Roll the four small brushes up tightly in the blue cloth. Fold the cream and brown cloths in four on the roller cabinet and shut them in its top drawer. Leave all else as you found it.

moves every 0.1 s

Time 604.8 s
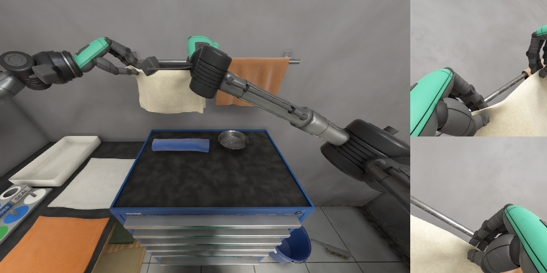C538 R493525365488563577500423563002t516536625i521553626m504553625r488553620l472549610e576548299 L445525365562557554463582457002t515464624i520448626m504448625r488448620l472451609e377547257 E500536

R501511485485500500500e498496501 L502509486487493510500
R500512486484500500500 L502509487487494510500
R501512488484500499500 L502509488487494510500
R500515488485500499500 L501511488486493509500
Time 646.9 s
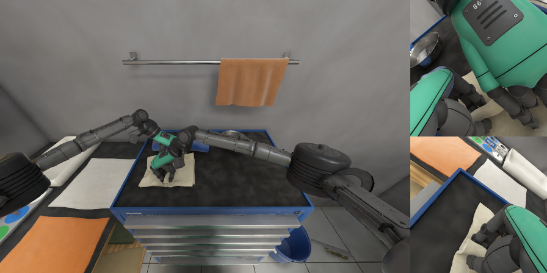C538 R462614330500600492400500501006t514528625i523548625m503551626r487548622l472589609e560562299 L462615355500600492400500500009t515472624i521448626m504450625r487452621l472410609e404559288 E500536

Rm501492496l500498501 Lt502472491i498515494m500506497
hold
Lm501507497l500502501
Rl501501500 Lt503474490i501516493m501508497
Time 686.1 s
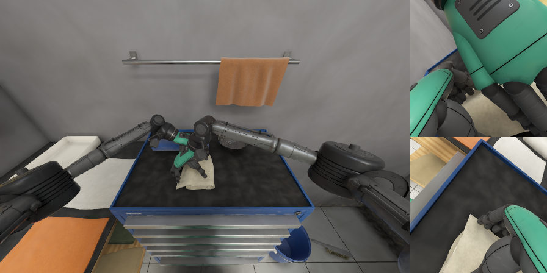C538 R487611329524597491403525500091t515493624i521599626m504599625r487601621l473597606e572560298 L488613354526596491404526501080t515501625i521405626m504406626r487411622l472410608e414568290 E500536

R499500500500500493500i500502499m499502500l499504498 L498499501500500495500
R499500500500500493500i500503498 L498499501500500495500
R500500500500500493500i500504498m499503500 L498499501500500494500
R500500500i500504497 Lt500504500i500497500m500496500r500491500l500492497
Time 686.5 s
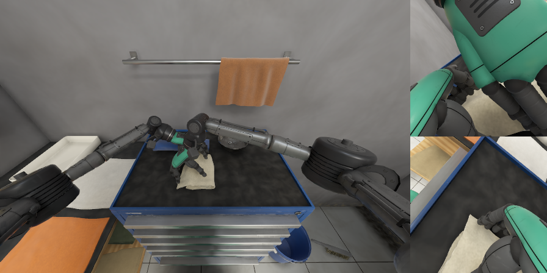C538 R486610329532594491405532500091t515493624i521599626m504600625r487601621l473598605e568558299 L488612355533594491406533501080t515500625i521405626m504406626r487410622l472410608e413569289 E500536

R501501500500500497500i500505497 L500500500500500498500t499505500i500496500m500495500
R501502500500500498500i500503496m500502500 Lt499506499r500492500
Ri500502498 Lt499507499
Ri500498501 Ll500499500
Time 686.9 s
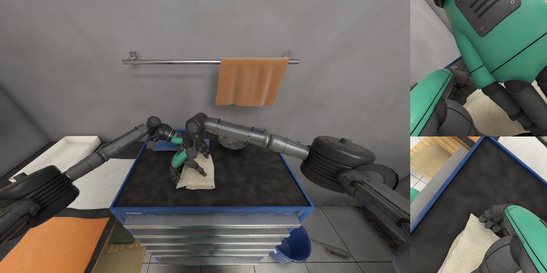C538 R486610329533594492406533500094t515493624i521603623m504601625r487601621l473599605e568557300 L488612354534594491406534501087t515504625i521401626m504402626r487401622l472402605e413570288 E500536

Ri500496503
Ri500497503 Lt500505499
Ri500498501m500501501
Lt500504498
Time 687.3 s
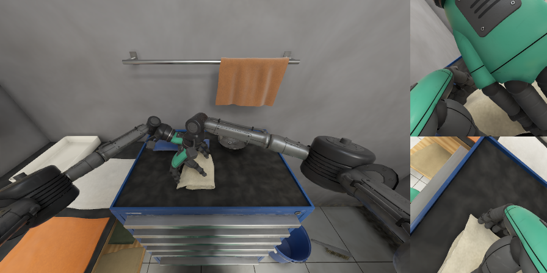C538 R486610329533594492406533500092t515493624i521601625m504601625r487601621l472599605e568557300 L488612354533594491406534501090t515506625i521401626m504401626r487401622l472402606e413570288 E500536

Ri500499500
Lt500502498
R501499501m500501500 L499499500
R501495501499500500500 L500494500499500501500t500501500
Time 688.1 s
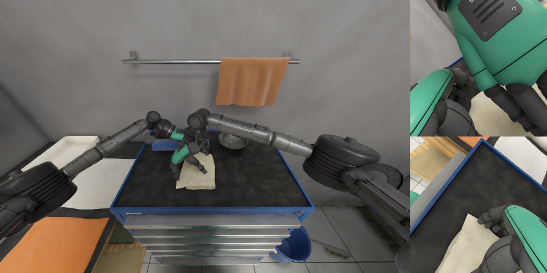C538 R487605329531595491405531500092t515493624i521600625m504601626r487601621l472599605e569556299 L488607354531595491405531501089t515505624i521401626m504401626r487401622l472402606e412568289 E500536

R501487500500500503500 L500486500500499503500
R501486500500500505500 L500485501500499504500
R502485500499500508500 L501484500500500507500e499484506
R501483500499500510500 L503482500500500510500
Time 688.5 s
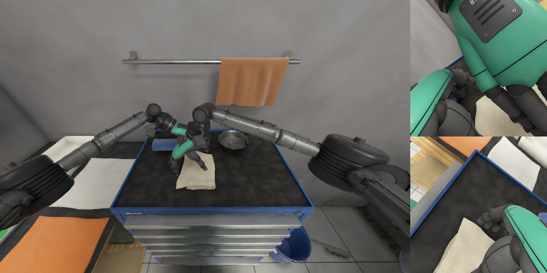C538 R487600330523597491403523500092t515493624i521600625m504601626r487601621l472599605e572556299 L488601355524597491403524500089t515505624i521401626m504401626r487401622l472402606e412564290 E500536

R502483500500500512500 L503480500500500513500
R502483500500500512500 L503480499500500513500
R502488500500500509500 L501485500500500510500
R501494500 L500493500
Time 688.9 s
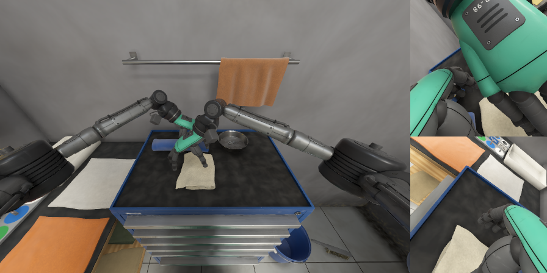C538 R487594330509599491400509500092t515493624i521600625m504601626r487601621l472599605e577557297 L488594355509599491400509500089t515505624i521401626m504401626r487401622l472402606e413556294 E500536

Re502497500
R499500500
hold
R500501498500501501500t500503500i500496500m500497500r500495500l500496502 L498498500500499500500
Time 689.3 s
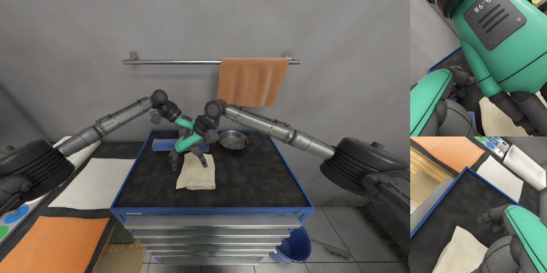C538 R487594330509599491400509500092t515494624i521600625m504601626r487601621l472599605e578557297 L488595355509599491400509500089t515505624i521401626m504401626r487401622l472402606e414556294 E500536

R498505495503503504500t500509500i500491500m500491500r500489500l500491504 L491494502500495501500
R496509491506505507500t500511500i500488500m500489500r500487500l500489504 L483491505500490501500
R494511488507506509500t500510500i500489500m500488500r500487500l500489502 L479489506500488502500
R494511488507506509500t500510500i500490500m500489500r500494500l500495501 L478489506500488502500
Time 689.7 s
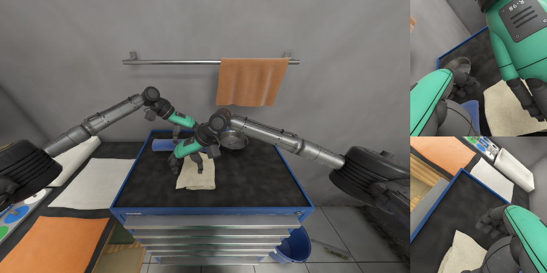C538 R485598327499600498400499508066t515505625i521586626m504588626r487586621l473585610e583560294 L481591357508599492401506487089t515505624i521401626m504401626r487401622l472402606e409555292 E500536

R495511489507506509500t500503500i500499500m500499500r500496500 L479488505499488502500
R496511490507505509500t500498500i500500499m500499500r500499500 L479489506499488501500
R497511492505504507500t500502500i500498500m500498500r500498500l500499500 L480488507500487501500
R497511494504503505500i500497500 L479489506500487502500
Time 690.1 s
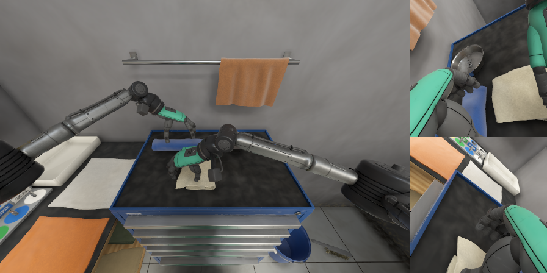C538 R483602324489599507402488514060t515508625i521583625m504584626r488583621l472585610e589565289 L473586359507599493405505470089t515505624i521401626m504401626r487401622l472402606e403552289 E500536

R498510496 L479489506499488502500e487489493
R499511497t500501500i500499500 L479489506499488502500
R500510499t500507500i500495500m500497500 L479489506500488501500
R500510500t500501500i500499500m500499500 L478489506500488502500
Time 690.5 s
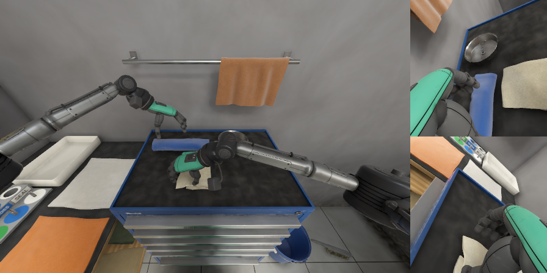C538 R482606323488599509402486515052t515513625i521580625m504581626r488583621l472585610e590567287 L464582362506600493411502454089t515505624i521401626m504401626r487401622l472402606e398548286 E500536

R500510500i500501500 L479489506500488502500
R500509500 L482490505499489502500
R500506500 L489494503
L496497501500498500500
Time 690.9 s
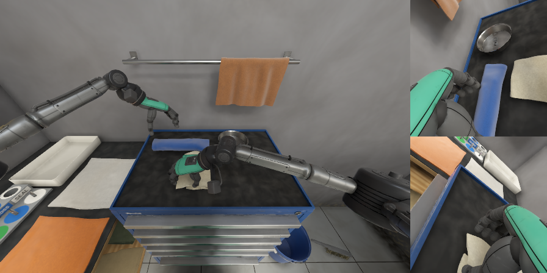C538 R482610323488599509402486515055t515512625i521582625m504581626r488583621l472585610e590569286 L458579363505600493418500443089t515505624i521401626m504401626r487401622l472402606e395546284 E500536

hold
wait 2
R500501500
R500504500
R500506500
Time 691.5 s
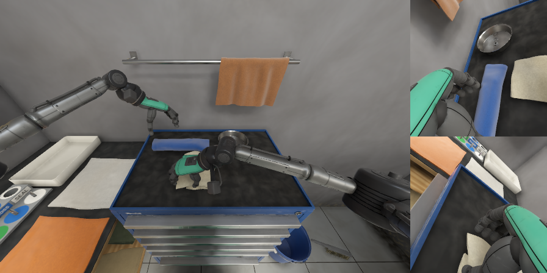C538 R482610323488599509402486515055t515512625i521582625m504581626r488583621l472585610e590569286 L458579363505600493418500443089t515505624i521401626m504401626r487401622l472402606e395546283 E500536

R500506500
R500505500
R499506500
R499506500
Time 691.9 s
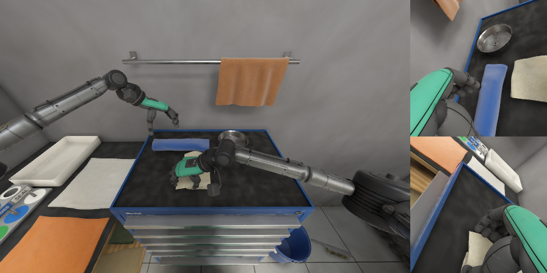C538 R482613323488599509402487515055t515512625i521582625m504581626r488583621l472585610e589570286 L458579363505600493418500443089t515505624i521401626m504401626r487401622l472402606e395546283 E500536

R500505500 L500500500
R500503501
hold
Rt500500499
hold
L500500500
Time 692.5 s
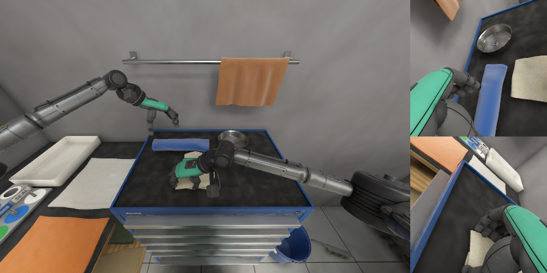C538 R482614323488599509402487515055t515512624i521582625m504581626r488583621l472585610e589571286 L458579363505600493418500443089t515505624i521401626m504401626r487401622l472402606e395546284 E500536

R501501500500500501500
hold
R500501500
R500502500t500500501
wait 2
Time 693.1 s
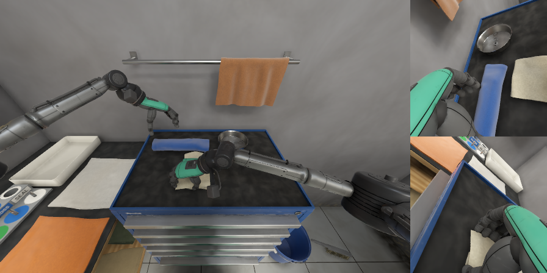C538 R482614323487599509402486515054t515512624i521582625m504581626r488583621l472585610e589571286 L458579363505600493418500443089t515505624i521401626m504401626r487401622l472402606e395546284 E500536

Rt500503500i500497500m500497500r500497500l500499500
Rt500504500i500498500m500499500r500493500l500493500
Rt501510499i500495500m500497499
Rt501517498i500492499m500495499r500494500l500494500
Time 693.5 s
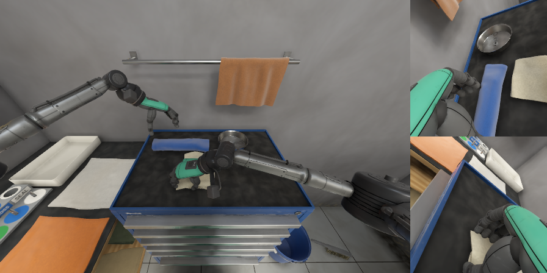C538 R482615323487599509402486515045t515518624i521578625m504579625r488577621l472578610e589571286 L458579363505600493418500443089t515505624i521401626m504401626r487401622l472402606e395546283 E500536

Rt501517497i500491499m500494499r500496500l500497500
R500500500t500510498i500493499m500494499r500495500l500496500
R500501500t500502500m500495500r500494500l500494500
Rt500497501i500499500r500495500l500494500
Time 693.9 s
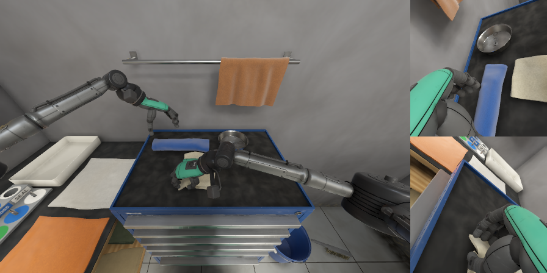C538 R482615323487599509402486515026t516530622i521570624m504572624r488570621l472573610e589571285 L458579363505600493418500443089t515505624i521401626m504401626r487401622l472402606e395546284 E500536

R500501500t500496502r500496500
R500501500t500496501m500498500r500497500l500497500
Ri500500501r500497500
R500501500t499497501l500498500
R500502500
Rr500499500
Rm500499501r500498500l501498500
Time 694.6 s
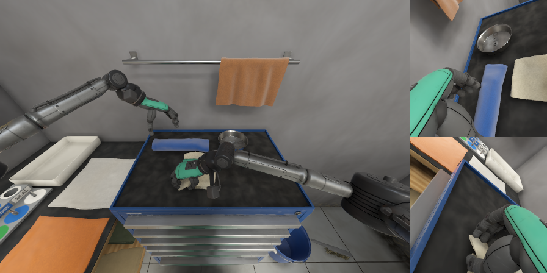C538 R482615323487599509402486515028t515527624i521570625m504570625r488565622l472567610e589571286 L458579363505600493418500443089t515505624i521401626m504401626r487401622l472402606e395546284 E500536

hold
hold
Ri500499500m500499500
Rr500499500
hold
Rl500499500
Rr500499500
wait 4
R500497500
R501494500
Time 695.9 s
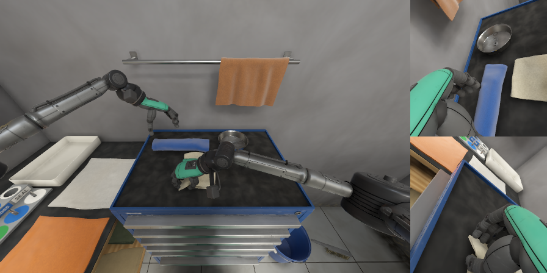C538 R482614323487599509402486515028t515526624i521569625m504569625r488564622l473565610e589571286 L458579363505600493418500443089t515505624i521401626m504401626r487401622l472402606e395546284 E500536

R501492500t500499500m500499500
R500492501
R500491500
R500490500
